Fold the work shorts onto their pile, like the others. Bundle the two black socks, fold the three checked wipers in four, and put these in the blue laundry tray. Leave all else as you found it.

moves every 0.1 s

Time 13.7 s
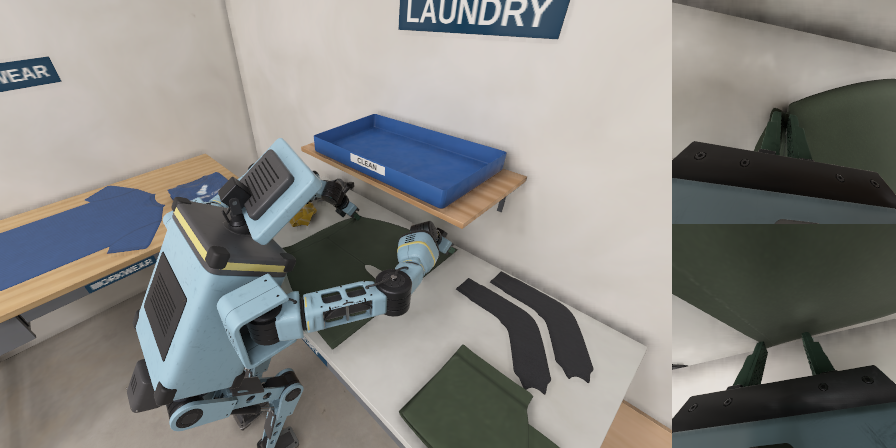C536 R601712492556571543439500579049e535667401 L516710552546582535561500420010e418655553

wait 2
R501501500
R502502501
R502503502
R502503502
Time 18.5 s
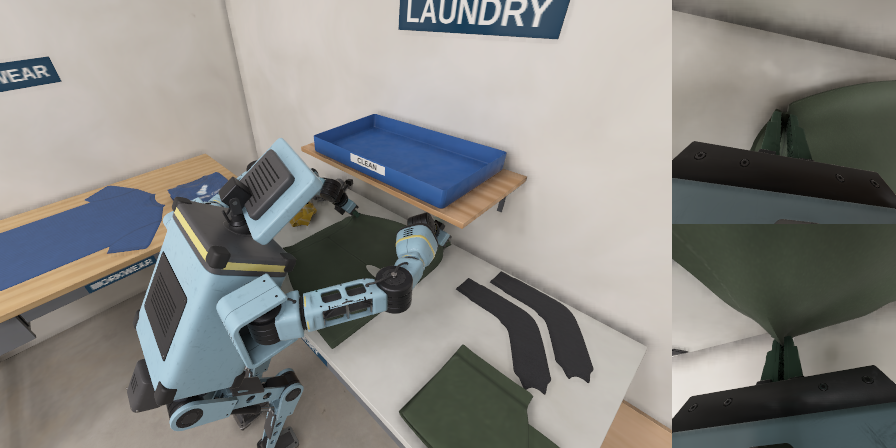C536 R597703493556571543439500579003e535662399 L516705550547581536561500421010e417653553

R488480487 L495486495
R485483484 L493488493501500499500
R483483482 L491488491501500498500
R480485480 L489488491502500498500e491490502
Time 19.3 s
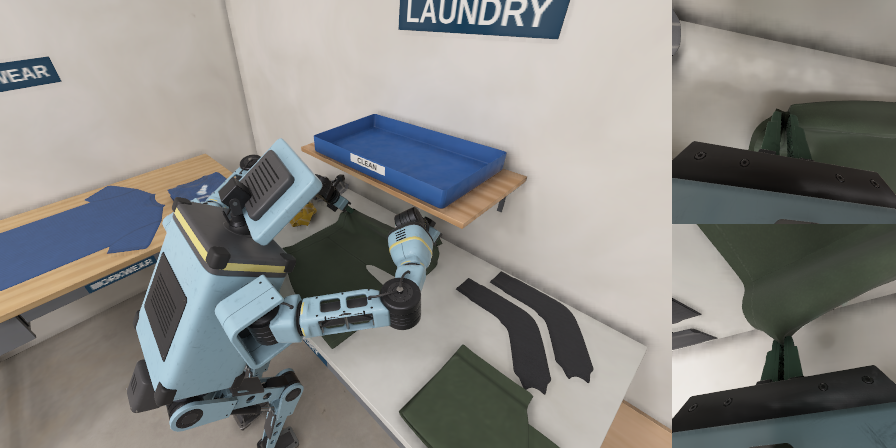C536 R585691480556571543439500579003e537656383 L509696545551577539561500421010e411648555

hold
hold
hold
hold
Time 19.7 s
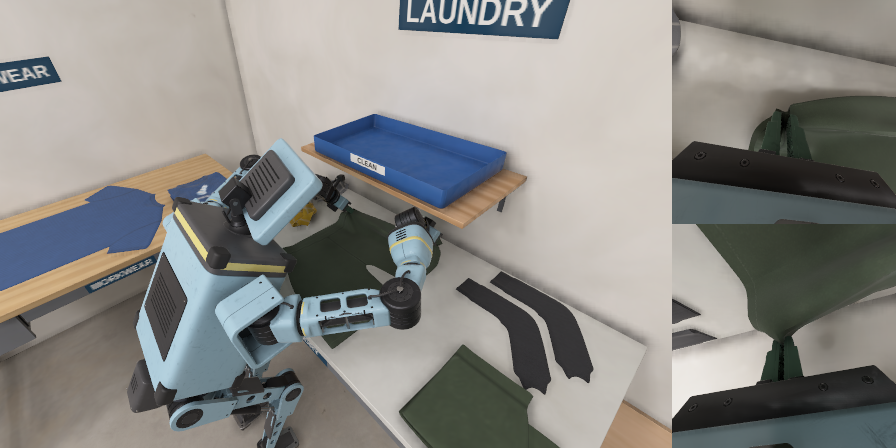C536 R585691481555571543439500579003e537656383 L510696545551577539561500421010e412648555

hold
hold
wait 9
R488499489 L495498496
R476498478500500499500 L490495493
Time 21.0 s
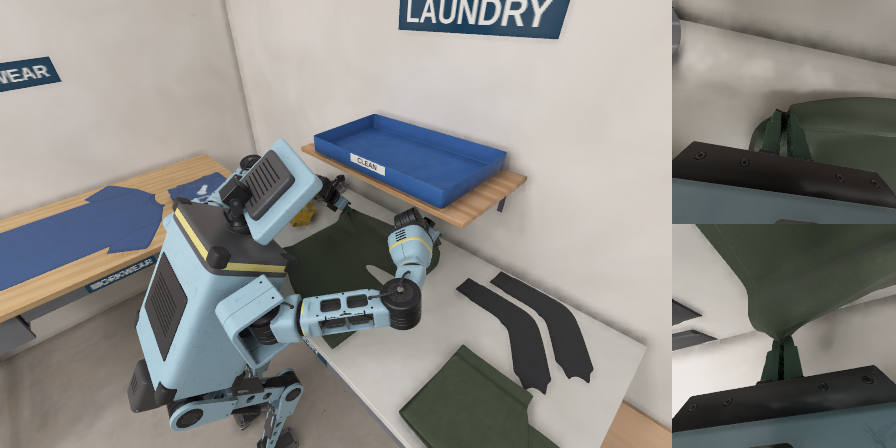C536 R583691479555572543439500579003e537656381 L509696544551577539561500421010e411648555

R473494474 L488492491
R474493476 L489492491
R476492478e498493478 L489492492
R478491480 L489490492
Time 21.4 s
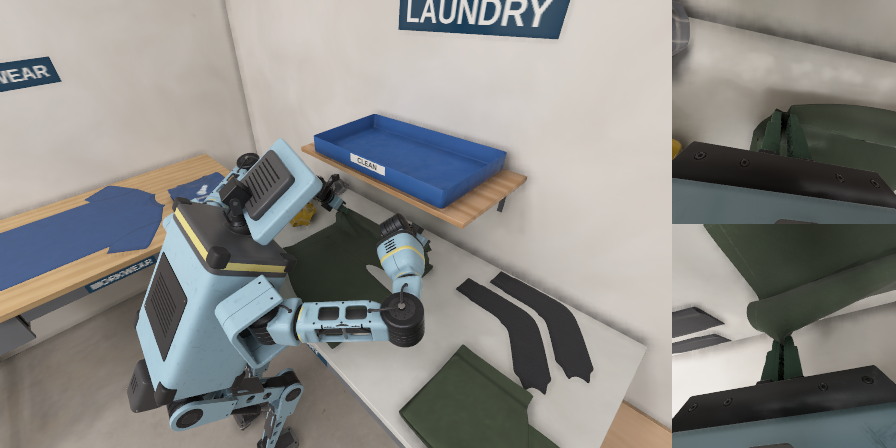C536 R571688469556571543439500579003e536655369 L504692541551577539561500421010e408646556

R480487481499500501500 L489488491500499501500
R481483481 L490488491
R482478483498500502500 L491486491499500502500
R484473484498500502500 L490484492
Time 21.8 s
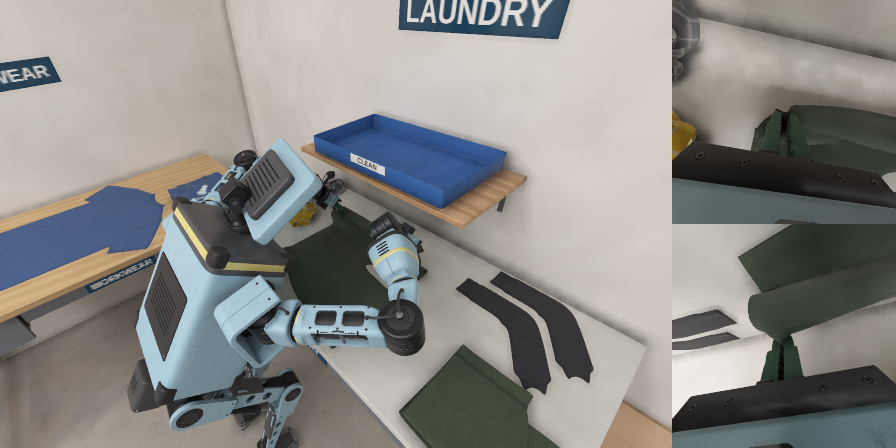C536 R564682462556572542439500579003e534652362 L500688537550577539561500421010e406643556

R485469486498500502500 L490482492499500501500e494487498
R487469487 L491483492499500501500
R492480492499500501500 L495489495
R498493498
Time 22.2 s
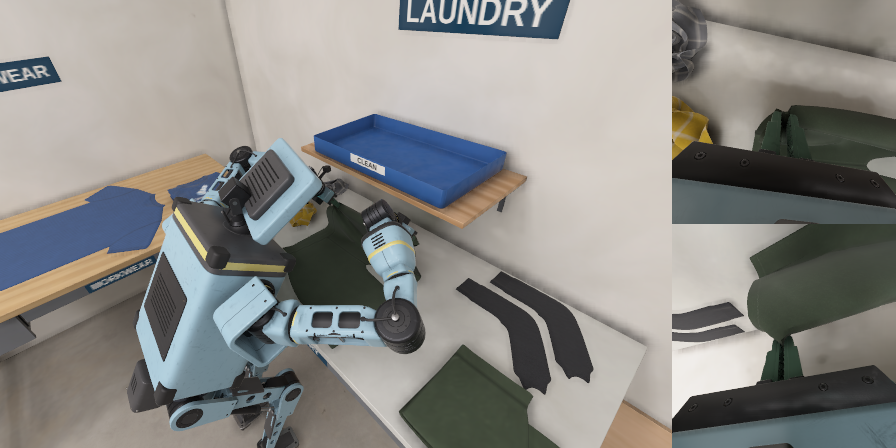C536 R557668456554574541439500579003e533647360 L496680534549579537561500421010e404638555

hold
L500500501
hold
hold
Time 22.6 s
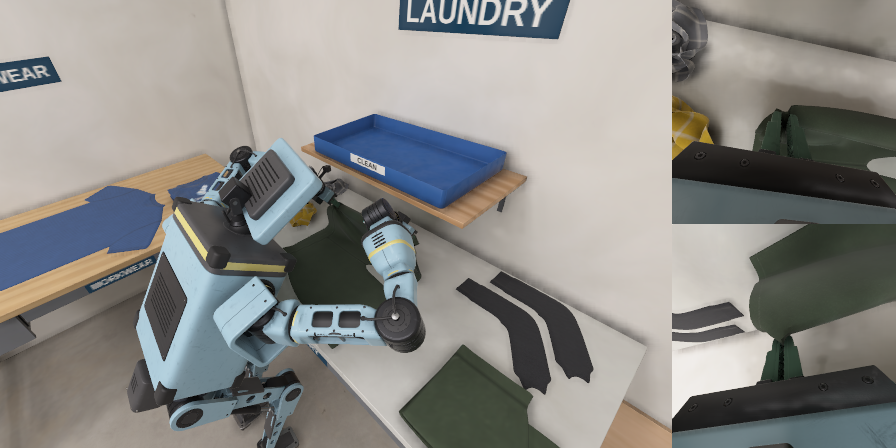C536 R557668457553574541439500579003e533647360 L496680534549579537561500421010e404638555

hold
L500500500
hold
hold
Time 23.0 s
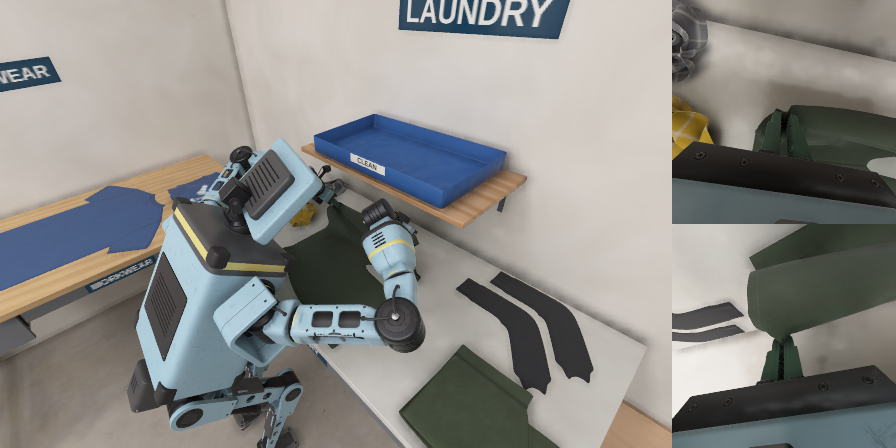C536 R557668457553574541439500579003e533647360 L496680534549579537561500421010e404638555

hold
hold
hold
hold
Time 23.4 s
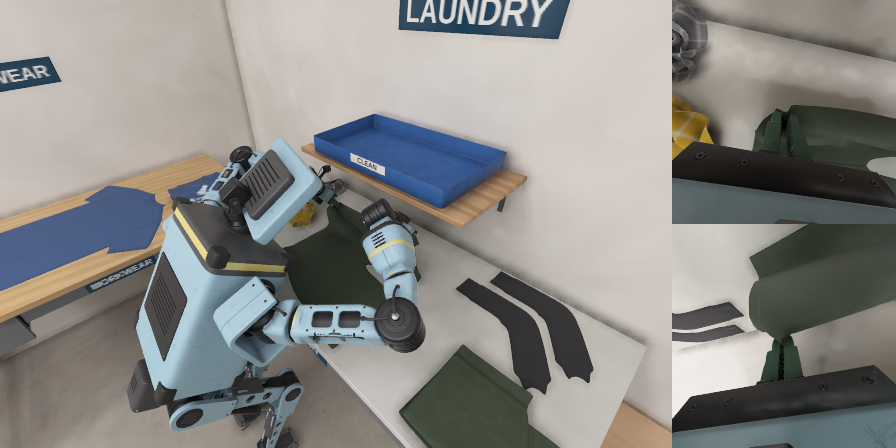C536 R557668457553574541439500579003e533647360 L496680534549579537561500421010e404638555

hold
hold
hold
hold
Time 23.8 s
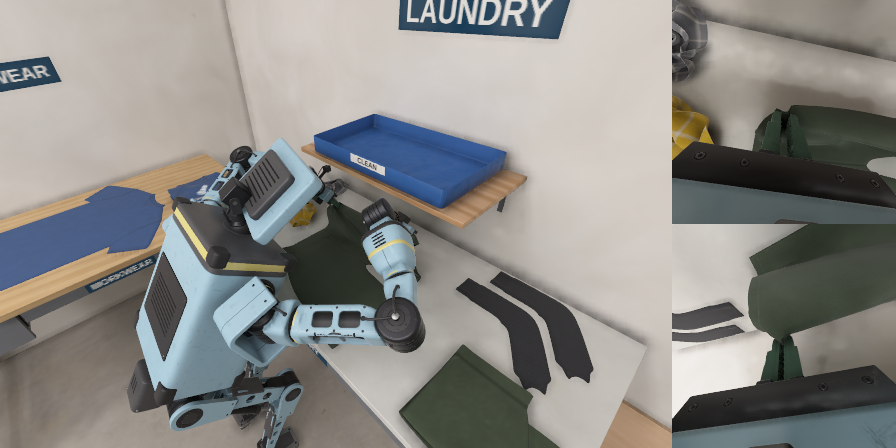C536 R557668457553574541439500579003e533647360 L496680534549579537561500421010e404638555

hold
hold
hold
hold
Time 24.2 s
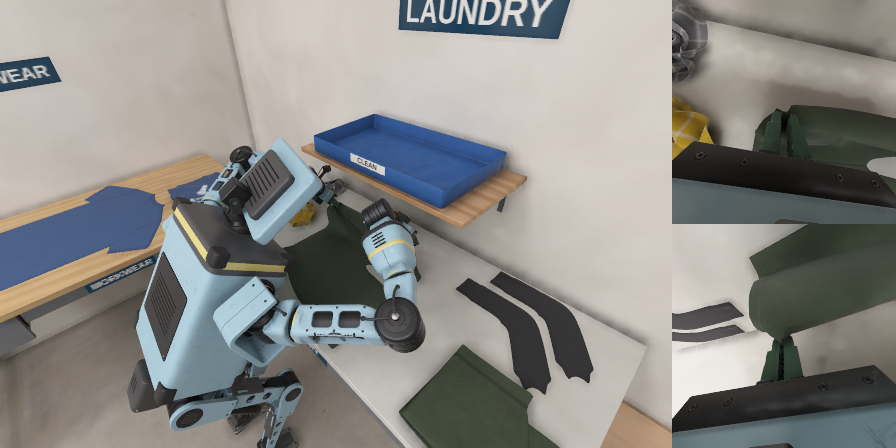C536 R557668457553574541439500579003e533647360 L496680534549579537561500421010e404638555

B492500500
B478500500
B462500500
B451500501
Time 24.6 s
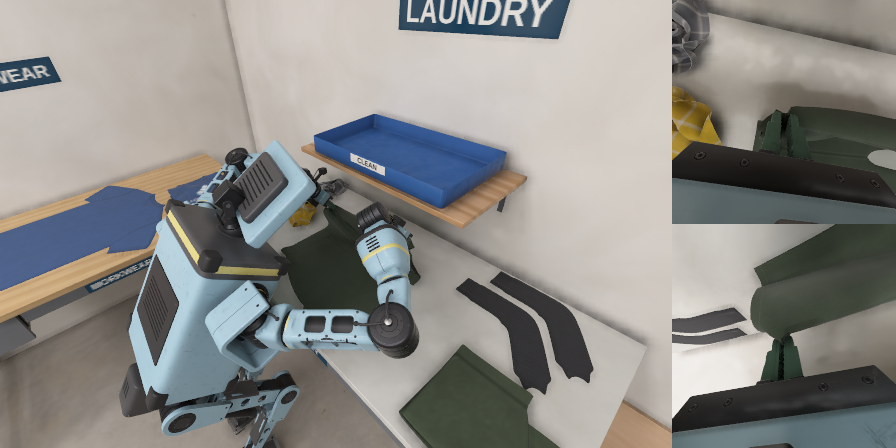C536 R551669452553574540439500579003e526647355 L489681529548579537561500421010e398638550

B447500501
B449500500
B458500500
B472500500
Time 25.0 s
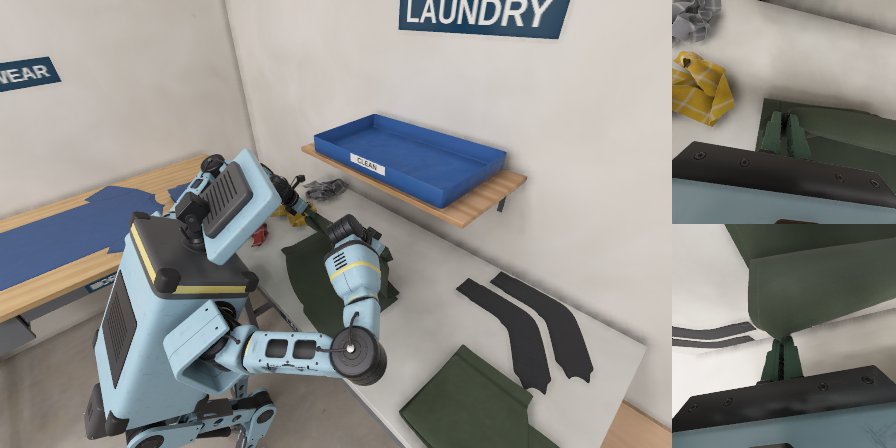C536 R533668438554574541439500579003e509647342 L471680515549579538561500421010e380638536

B488500500
hold
hold
hold
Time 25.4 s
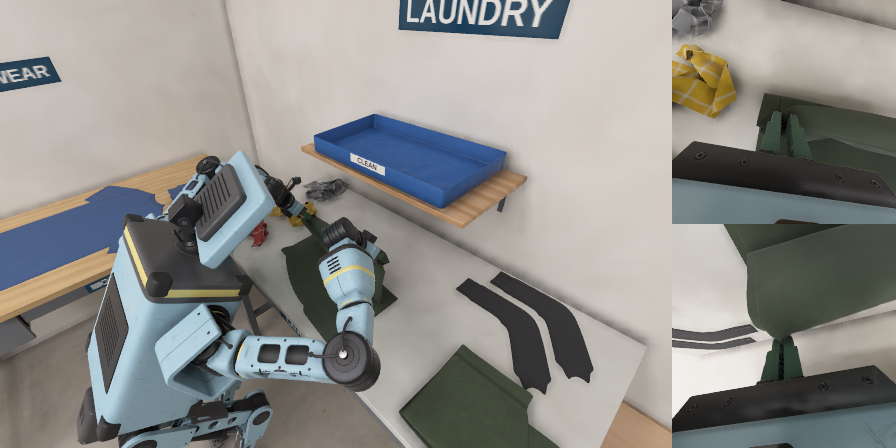C536 R531669437553574541439500579003e506647340 L469680514549579537561500421010e378638534

hold
R499499499
hold
hold
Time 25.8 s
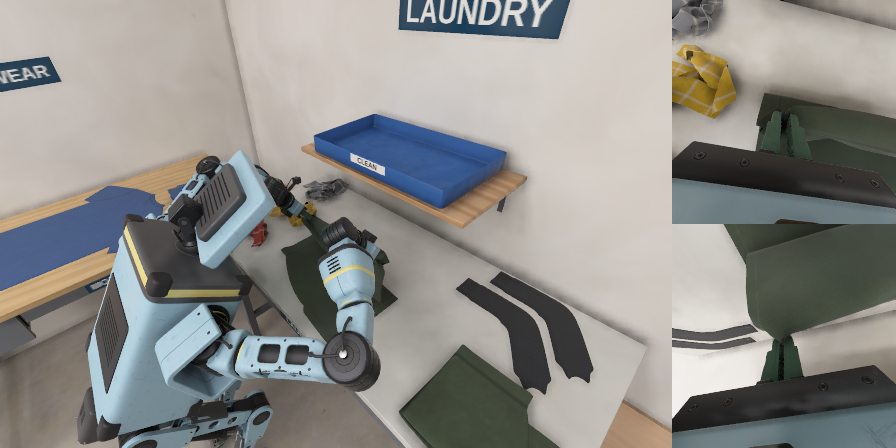C536 R531668436553574541439500579003e506647340 L469680513549579538561500421010e378638534

hold
hold
R500500500
hold
